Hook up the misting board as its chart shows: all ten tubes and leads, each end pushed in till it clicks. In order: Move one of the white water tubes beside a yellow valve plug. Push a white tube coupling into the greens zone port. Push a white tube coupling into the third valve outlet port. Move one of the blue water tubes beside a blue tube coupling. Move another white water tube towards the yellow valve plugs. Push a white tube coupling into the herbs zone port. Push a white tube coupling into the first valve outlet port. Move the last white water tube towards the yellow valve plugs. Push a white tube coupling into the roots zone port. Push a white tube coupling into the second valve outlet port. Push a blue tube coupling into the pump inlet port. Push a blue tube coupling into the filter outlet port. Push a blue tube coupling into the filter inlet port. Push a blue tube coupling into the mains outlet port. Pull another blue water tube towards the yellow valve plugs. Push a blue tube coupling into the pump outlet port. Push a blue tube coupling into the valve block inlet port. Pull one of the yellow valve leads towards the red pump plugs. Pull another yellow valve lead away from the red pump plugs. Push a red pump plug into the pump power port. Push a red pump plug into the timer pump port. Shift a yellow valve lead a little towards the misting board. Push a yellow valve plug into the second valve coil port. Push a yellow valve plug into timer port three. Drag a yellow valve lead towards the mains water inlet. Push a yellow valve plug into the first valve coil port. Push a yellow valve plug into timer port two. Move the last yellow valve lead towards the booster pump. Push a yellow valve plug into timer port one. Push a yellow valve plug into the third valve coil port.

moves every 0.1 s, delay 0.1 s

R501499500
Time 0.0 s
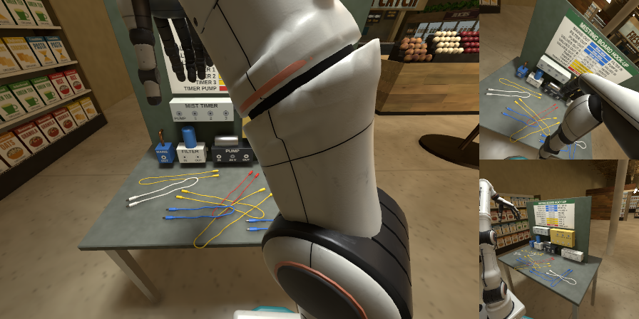C535 R471515342500600501503499600136t521485675i530648677m506649678r482650673l460647646e524534274

R501498500e500498500
R501494499e501494499
R502487499e501488499
R502481500e500482500
R501477500e497480503
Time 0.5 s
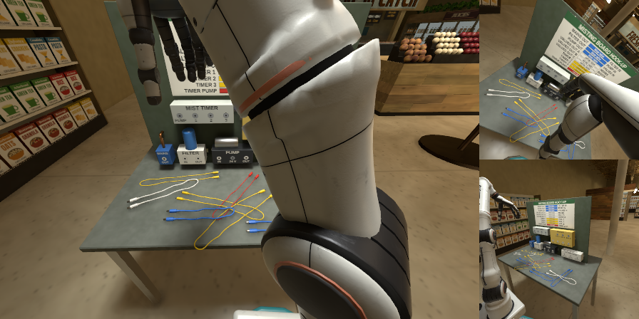C535 R471515342500600501503499600136t521485675i530648677m506649678r482650673l460647646e524534274

R501473500e489483508
R501474500e489484508
R501477500e496481503
R502479499e501479500
R502478499e500479500
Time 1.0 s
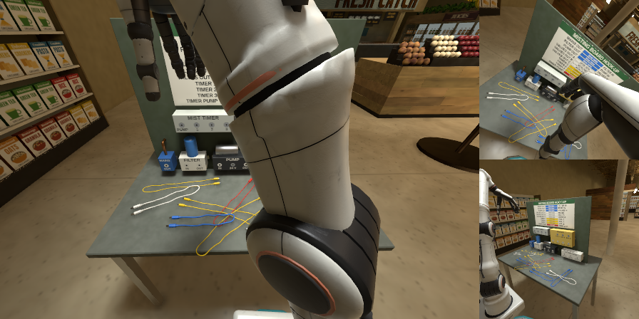C535 R471513342500600500503500600136t521484675i530648677m506649678r482650673l460647646e521536276

R502478499e499479500
R501478500e498480501
R501478500e499480501
R501479500e501478499
R502479499e503478498
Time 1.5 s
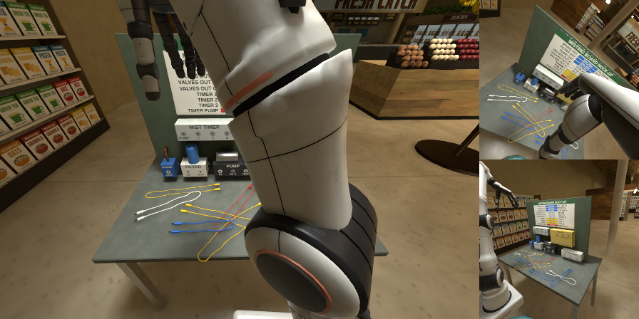C535 R471513342500600500503500600136t521484675i530648677m506649678r482650673l460647646e521536276

R502478499e501479499
R501478500e500479500
R501478500e499479501
R501478500e500479500
R501481499e506477495
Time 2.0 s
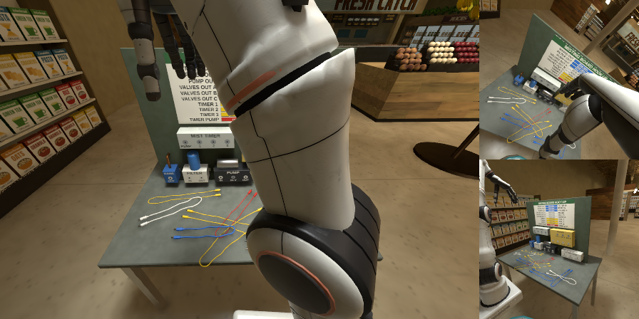C535 R471513342500600500503500600136t521484675i530648677m506649678r482650673l460647646e521536276

R502485499e514475490
R502491499e510484493
hold
hold
hold
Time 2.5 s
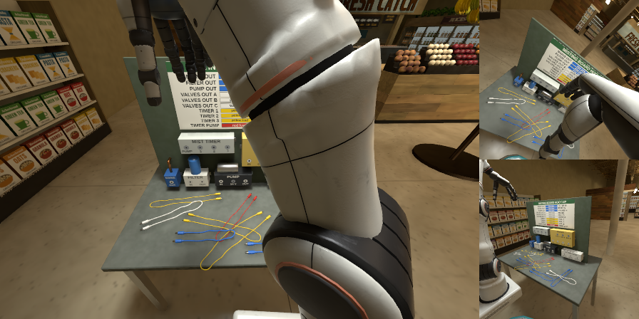C535 R471515342500600500503500600136t521484675i530648677m506649678r482650673l460647646e524534274

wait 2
Ri499500500m500493500r500499500
Ri496500500m500459494r500474501l501492504
Ri494500500m501425465r501432485l504456509
Ri493500499m503431440r503415443l509417484
Rm504464441r503445429l509423442
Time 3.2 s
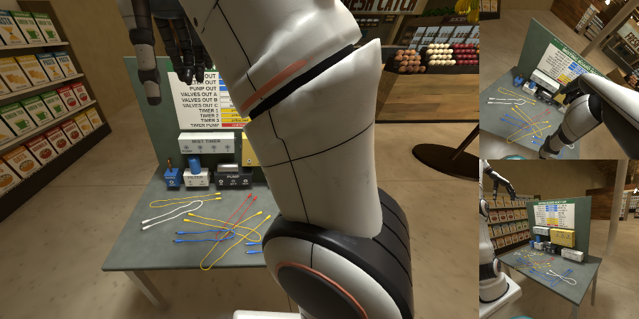C535 R471515342500600500503500600109t521485675i525648677m505583654r483593664l463612655e524534274

Rm502490467r502482450l505464438
Rm500498488r501498483l500496462
Rr501500497l500501491
R502500501t500502500i500499500r500501494l501501494
R508504510501503499500t500507501i500494500r500501494
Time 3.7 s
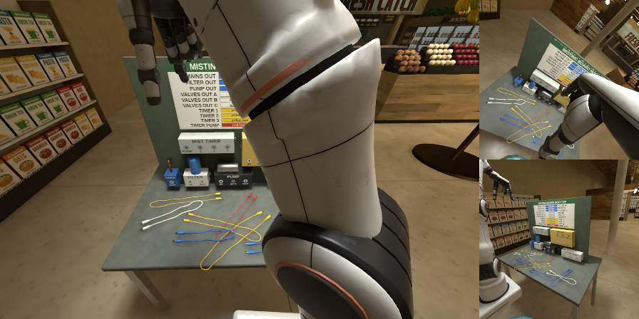C535 R471515342500600501503500600097t521484675i521643678m509562606r486557600l470555589e524534274

R514509522502508497500t500512501i500492500
R520516533503516498500t500515501i500492499
R523521541504523500500t500513500i500491499
R523521543507526503500t500512500i500489500
R521519542510526505500t500512500i500488500
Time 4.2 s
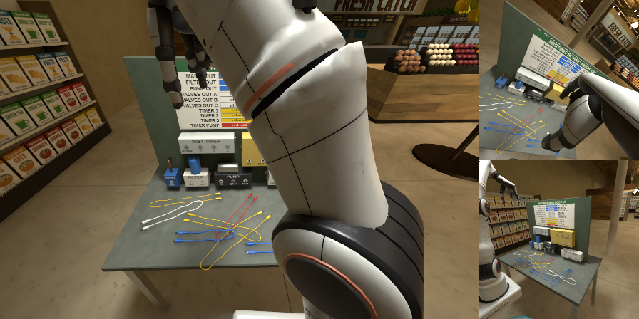C535 R479523358502600504530495595070t522504677i521628678m509562606r486557594l470556584e527534274

R524518542512523503500t500512500i500488500
R528519545513519500500t500510500i500489495
R531521545513516498500t500509495i500488486
R534523543512514497500t500509489i502488480
R535525541510511496500t500509485i502490485
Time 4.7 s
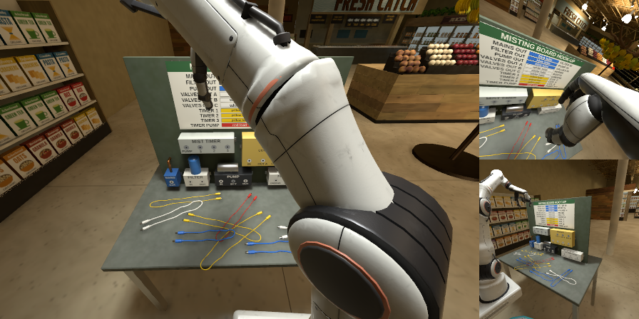C535 R493534383504597524562479575040t522522674i522605667m509562606r486557594l470556584e532533274

R536526539509509496500t500504491i502490494
R538528536509508495500t501505489i501490499
R540530533508507495500t502509493i501495500
R540532529507506496500t502511495i501496500
R542535526506505497500t501509499i500497500
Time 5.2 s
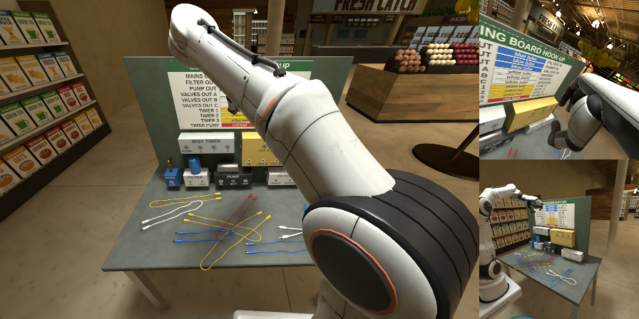C535 R513550405515592535571465561021t524535656i525592657m509562606r486557594l470556584e535533274

R543536523504504497500
R543537520503503497500
R543539515502502497500
R544541511502502497500t500501499
R545541507501502498500
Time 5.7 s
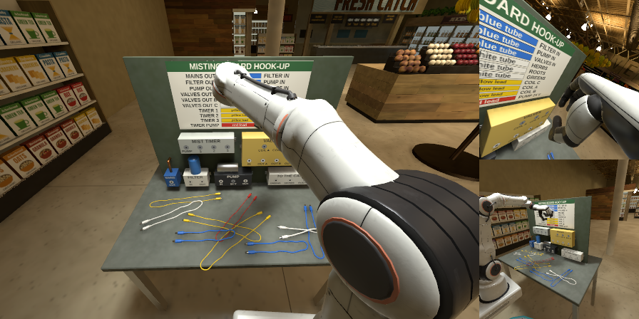C535 R536571417521590538573459555013t524542655i525590657m509562606r486557594l470556584e538532274

R545541503499502499500t500502500
R545541499498502499500t500500499i500497498m500500499r500500499
R544541496498502499500t500501500i500499499
R543541492497502500500
R542541488496502500500m500500501
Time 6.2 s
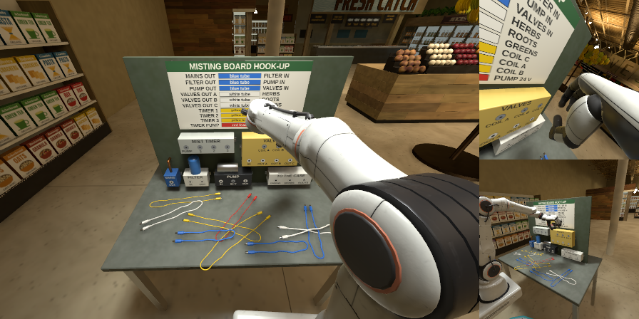C535 R559594418524591534574460554010t524543654i525589656m509562605r486557594l470556584e541532274

R542541484496502500500
R542541481496502500500
R541539479495503500500
R540539476495503501500
R539538473495504502500
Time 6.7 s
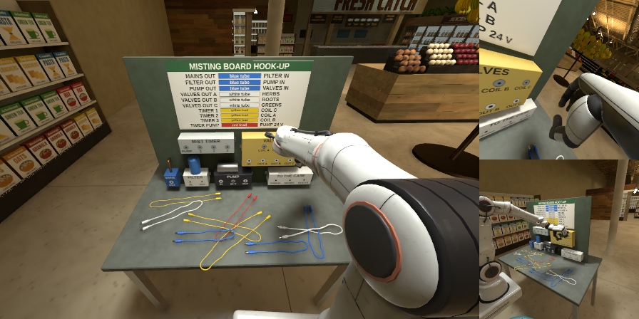C535 R582617409524594525576466555010t524544654i525589656m509561605r486557594l470556584e544532274

R537536470495505502500
R537536467495505502500
R536535465496506503500
R535532462496508504500
R534530460496509504500
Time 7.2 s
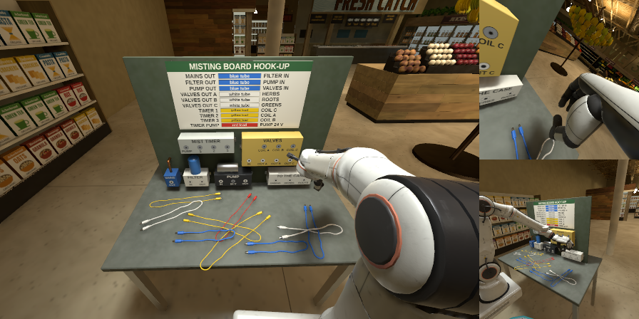C535 R602637392519597515583476550010t524544654i525589656m509561605r486557594l470556584e547532273

R534529458497509503500
R534528457498510503500
R534525456499512504500
R534523454500513505500
R533522453501514506500
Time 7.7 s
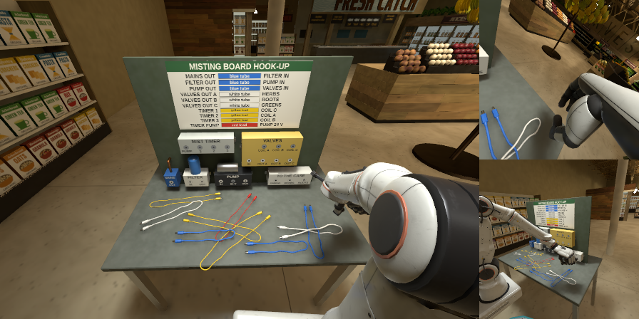C535 R620653369513599508593485534010t524544654i525589656m509561605r486557594l470556584e550532272

R531522452502515506500
R522523455503513506500
R511523460504511506500
R502520469503509505500
R498516478502506504500
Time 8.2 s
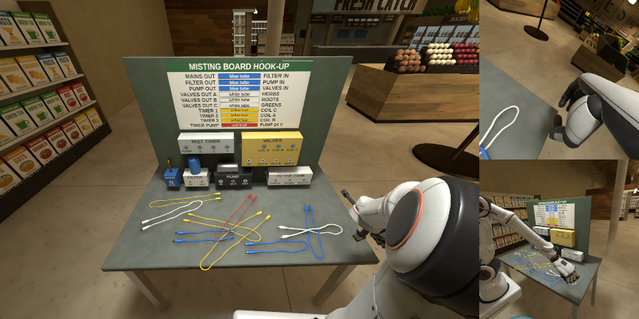C535 R631666346502599513599497511010t524544654i525589656m509561605r486557594l470556584e552532271

R497509488501503502500
hold
hold
R500499500499500500500
hold
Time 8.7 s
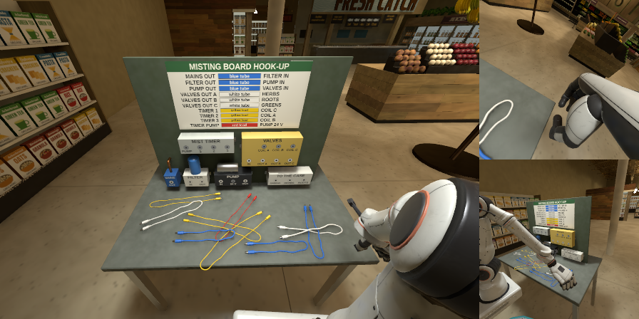C535 R630669342499599515600500507010t524544654i525589656m509561605r486557594l470556584e552532270

hold
hold
B508502500
B522505500
B537508500
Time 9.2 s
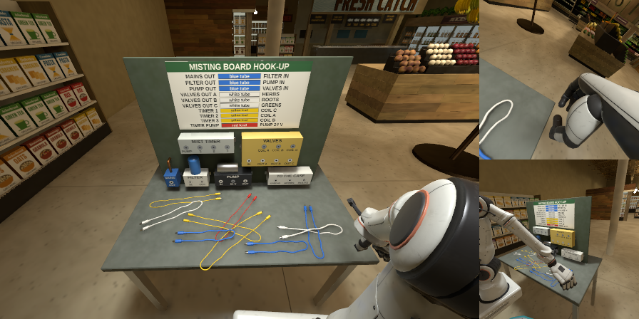C535 R630669342499599515600500507010t524544654i525589656m509561605r486557594l470556584e552532273

B547510500
B552511500
B548510500
B539508500
B525505500
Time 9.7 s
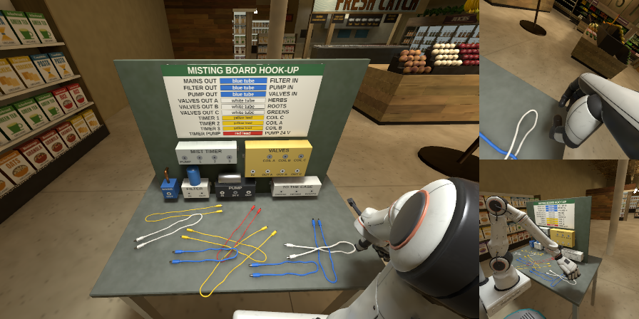C535 R631669341499599514600500507010t524544654i525589656m509561605r486557594l470556584e552532271

hold
hold
hold
hold
hold
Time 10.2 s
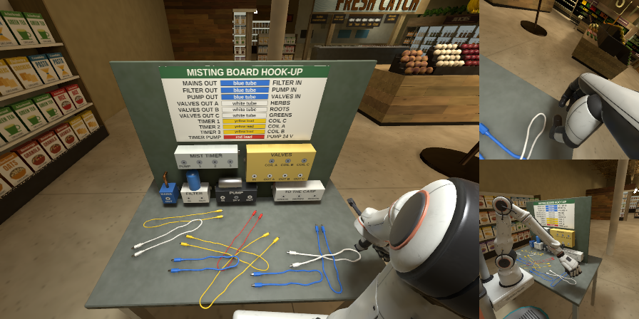C535 R630669342499599514600500507010t524544654i525589656m509561605r486557594l470556584e552532271

hold
hold
hold
R500501500
R500505500
R499510499
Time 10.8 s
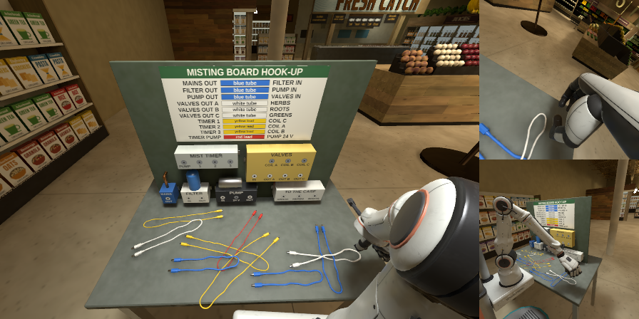C535 R631670342499599514600500507010t524544654i525589656m509561605r486557594l470556584e553532271

R499514499
R499518499
R499520500
R499520500
R500517500
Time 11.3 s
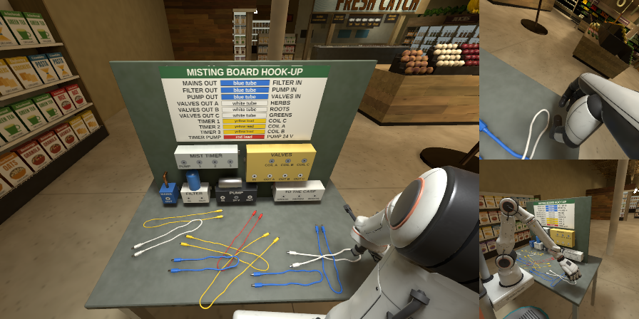C535 R630680341499599514600500508010t524544654i525589656m509561605r486557594l470556584e559534278

R500514500
R500507500
hold
R499499499
hold
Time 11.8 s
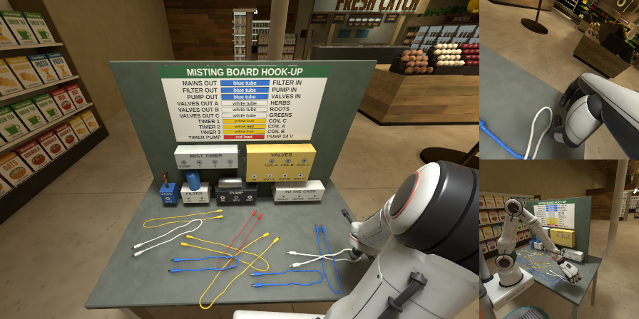C535 R630684341499599514600500507010t524544654i525589656m509561605r486557594l470556584e561536281

R501501501
R506509506
R511517511
R514521513
R513520513500501499500
